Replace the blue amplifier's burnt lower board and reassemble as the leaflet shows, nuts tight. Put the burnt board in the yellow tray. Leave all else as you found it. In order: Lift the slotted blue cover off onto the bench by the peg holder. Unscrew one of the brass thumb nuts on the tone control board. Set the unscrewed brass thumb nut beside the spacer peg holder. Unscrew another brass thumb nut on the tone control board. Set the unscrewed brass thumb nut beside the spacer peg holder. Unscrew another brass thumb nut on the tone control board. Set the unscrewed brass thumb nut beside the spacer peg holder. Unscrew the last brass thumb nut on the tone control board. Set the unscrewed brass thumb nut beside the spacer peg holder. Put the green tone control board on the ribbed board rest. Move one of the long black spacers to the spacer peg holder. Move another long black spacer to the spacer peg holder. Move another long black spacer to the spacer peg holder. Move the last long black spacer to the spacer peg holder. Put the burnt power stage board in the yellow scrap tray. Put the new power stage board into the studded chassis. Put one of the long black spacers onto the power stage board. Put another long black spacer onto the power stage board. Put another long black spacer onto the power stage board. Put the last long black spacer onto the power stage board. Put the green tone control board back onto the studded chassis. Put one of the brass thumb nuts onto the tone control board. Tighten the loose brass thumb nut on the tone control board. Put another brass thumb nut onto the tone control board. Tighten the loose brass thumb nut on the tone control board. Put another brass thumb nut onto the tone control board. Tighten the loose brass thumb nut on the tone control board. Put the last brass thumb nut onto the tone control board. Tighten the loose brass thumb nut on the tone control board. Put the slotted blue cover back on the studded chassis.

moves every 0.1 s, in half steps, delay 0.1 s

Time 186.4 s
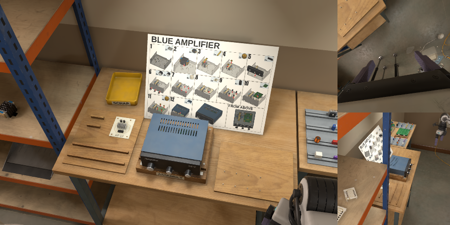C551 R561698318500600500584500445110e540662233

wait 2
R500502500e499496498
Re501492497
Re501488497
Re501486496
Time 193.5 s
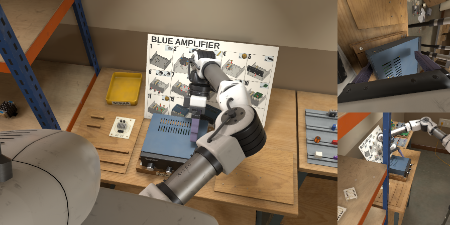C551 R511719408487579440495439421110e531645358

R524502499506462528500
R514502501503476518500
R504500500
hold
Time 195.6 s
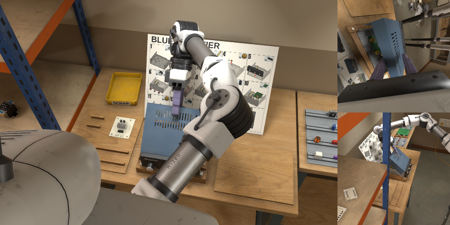C551 R497697414488579440484439423046e523634362

R499478486
R499484490498500500482
R498490494
hold
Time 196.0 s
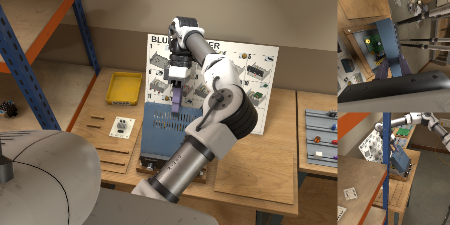C551 R497691411488579440484439423028e524631360

R500496500
hold
hold
hold
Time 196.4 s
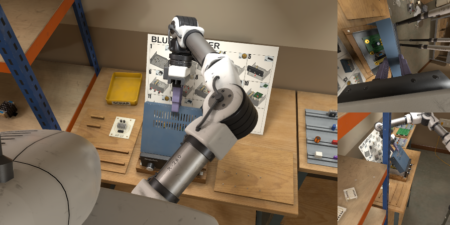C551 R496690411488579440484439423028e524630360

R500482502504500500500
R500464504512500499500
R502450506520500497500e500454470
R504446508526500495500e508458462
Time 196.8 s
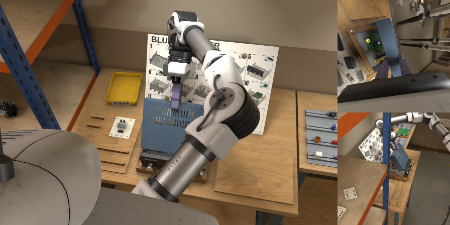C551 R497686411489583445484444419028e525628358

R508450508530500494500e520476455
R520460507530500494500e531492454
R544474498524502497500e537504452
R569488492518502499500e537506448
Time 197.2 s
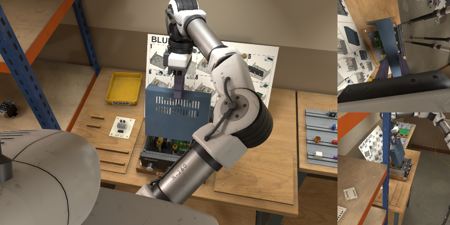C551 R500676413493593465482464408028e528621348

R589498487514500497500
R601500483514500497500
R607500482516500497500
R609498480518500497500
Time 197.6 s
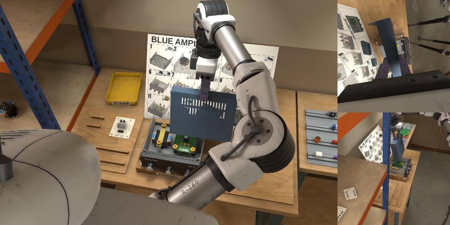C551 R520675410495597477480476405028e536623336

R609498480516500495500
R609498482516500495500
R605498484516500497500
R601502483516500497500e516512455
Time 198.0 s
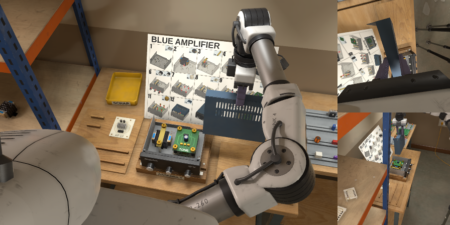C551 R544675406498599490480490403028e542625323

R583514487512500497500e512512463
R559526489508500496500
R534548494506500498500
R516568497
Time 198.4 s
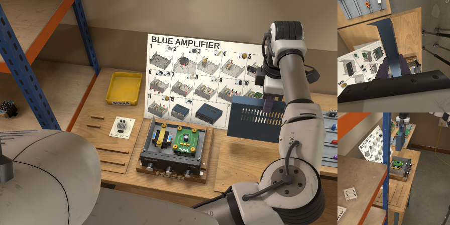C551 R560680403500600499480499402028e545628315

R506578500
R502578500
R498562500
R498540500
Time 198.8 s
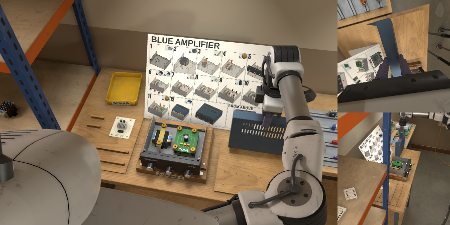C551 R561697403500600499480499402028e548636314

R500518498
R500504500
R500500500
hold
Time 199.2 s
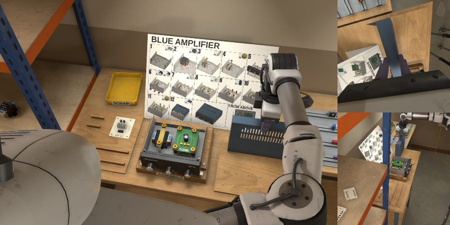C551 R561700403500600500480499402028e549638313

hold
hold
R500496498
hold
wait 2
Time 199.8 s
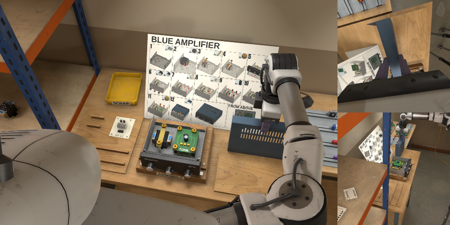C551 R561700402500600499480499402028e549638313

R500500500
R500504500
R500508500
R498508500
R498508500
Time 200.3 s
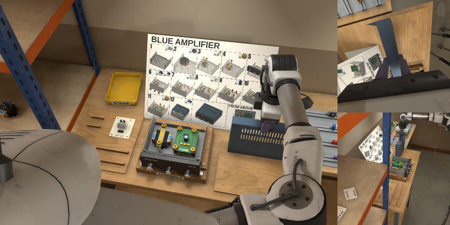C551 R561701402500600499480499402028e549639313

R500508500
R500498500
hold
hold
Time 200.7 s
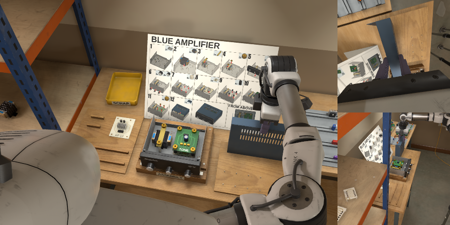C551 R561702402500600499480500402028e549639313

hold
hold
hold
R500500498500500500518
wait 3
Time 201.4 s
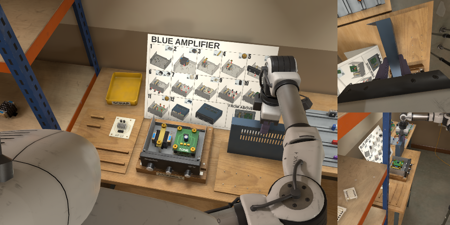C551 R561702402500600500480500402028e549639313

hold
hold
hold
hold
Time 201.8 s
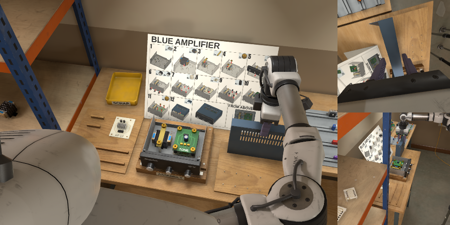C551 R561702402500600499480499402046e549639313

R500500500502500500500
R500496500
R496480502500506500500
R490464503500514500478
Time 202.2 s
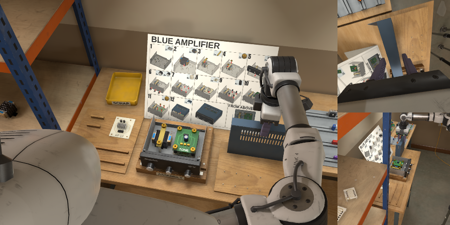C551 R561702402500600500480500402046e550639313

R474466505500536500500
R460476508500558500500
R443492513500578500500e495490512
R433502514500592502500e497498514
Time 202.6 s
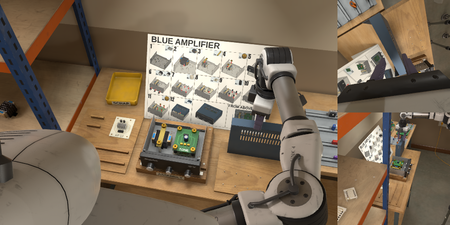C551 R556695403500600500455500411046e548634313

R429508516500598502500e497500518
R429508516500598500500e499506520
R429510516500600500500e497502522
R431512514500600502500e497504524
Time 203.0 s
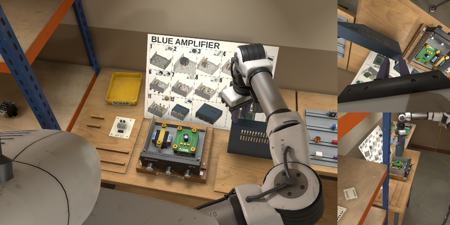C551 R541696407500600500408500462024e547634317

R433516514500600502500e497508526
R437526515500598502500e495502526
R441534515500598500500
R443540513500600500500
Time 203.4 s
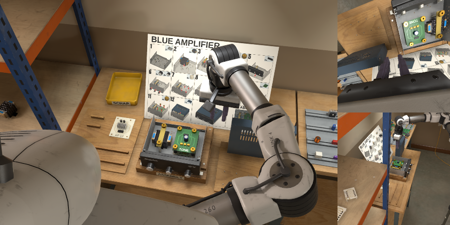C551 R526700410500600500406500535024e546635323

R445544513500600502500e496518532
R449542513500592502500e500530530
R459534510500574500500e497514526
R472522506500552500500
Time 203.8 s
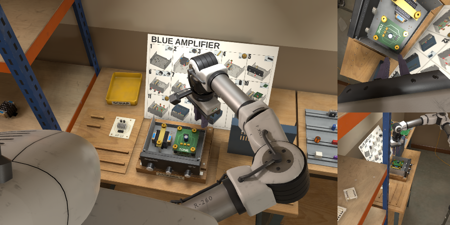C551 R514709413500600500453500588024e545637330

R486510503500526500500
R496504500
hold
hold
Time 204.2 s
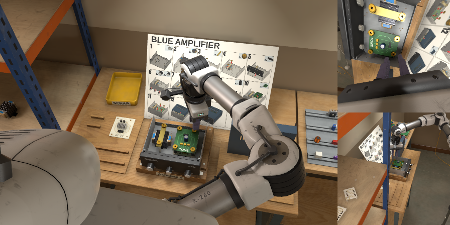C551 R510713414500600500475500597024e544636332

R500516500
R500532498
R500534498
R500528500
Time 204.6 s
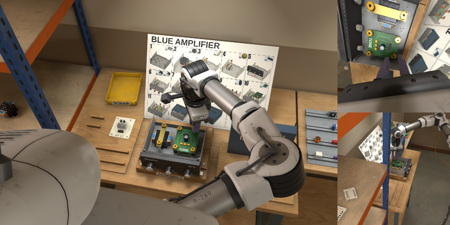C551 R510717414500600500475500597024e544638333

R500518500
R500508500
hold
R500502500500500500483
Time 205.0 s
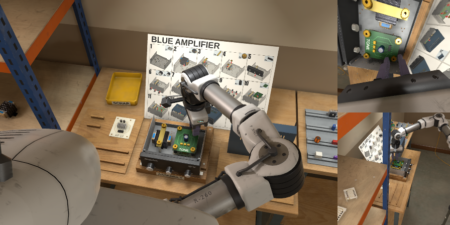C551 R511720414500600500475500597024e545640333

hold
hold
hold
hold
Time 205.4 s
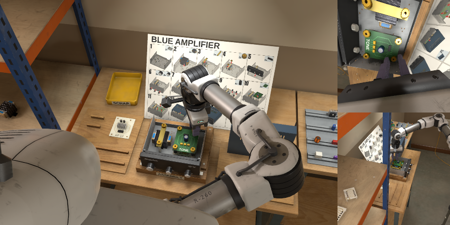C551 R511720414500600500475500597018e545640333

hold
hold
hold
R500500500502450500500
R500500500502400500500
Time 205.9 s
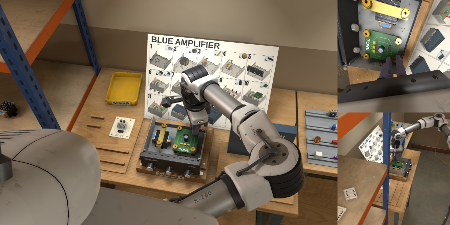C551 R511720414500600500471500596013e545640333

R500500500500382500500
R500500500500382500500
R500500500500382500500
R500500500500382500500
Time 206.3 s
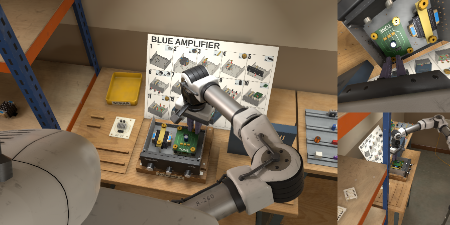C551 R510720414500600500408500539013e546644333

R500500500502382500500
R500500500502380500500
R500500500500380498500
R500500500500382498500
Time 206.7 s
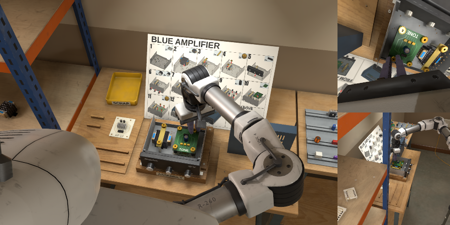C551 R510720414500600500412500452013e547647332

R500500500500382500500
R500500500502380500500
R500500500502380500500
R500500500500380500500
